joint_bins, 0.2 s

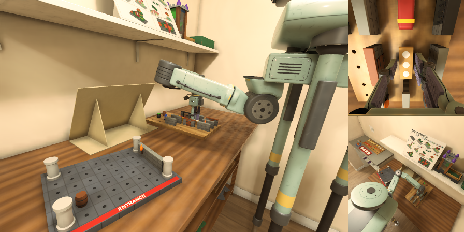R joints -18 106 91 116 76 83 -88, 555 -288 49, 0 0 -100, -17 -98 0, 38. Torso joints 618. Base. Camera 254 662 355, 41 -87 -28, -90 -44 6

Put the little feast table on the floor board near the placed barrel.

128 127 130 128 130 127 128 81 128 128 128 128
